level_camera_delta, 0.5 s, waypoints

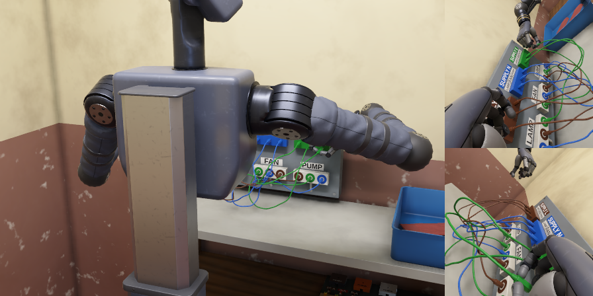R 300 475 1529, -24 93 28, -83 -35 44, 0, tips 19 36 105, 19 56 107, 6 45 62, -10 43 56, -22 42 51. L -111 417 1632, 34 91 23, -94 34 6, 32, tips 16 -15 108, 16 -79 109, 7 -44 74, -10 -40 66, -21 -39 60. Base. Camera 673, 0 28 96, 100 2 0

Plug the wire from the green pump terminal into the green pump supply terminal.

R508498524504490497501t502520489i505480484r500500500l501499500 L500500500500500500501t500500500i500500500m500500500r500500499l500500500 B500500500
